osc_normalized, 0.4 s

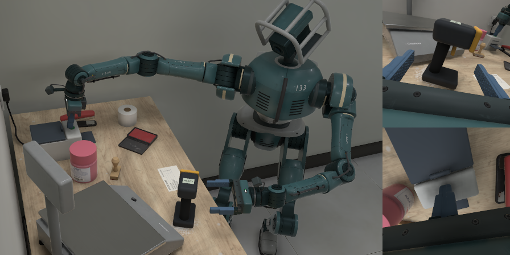R 368 -741 875, 7 -14 -99, -88 -48 1, 0. L 576 -174 862, 25 -97 -4, -97 -25 1, 110. Camera 1659 -120 1890, -81 -11 -58, -20 98 9

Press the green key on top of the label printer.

[0.003, 0.003, 0.228, 0.000, 0.000, 0.001, 0.99, 0.004, 0.011, -0.003, 0.000, 0.000, 0.001, -0.99]
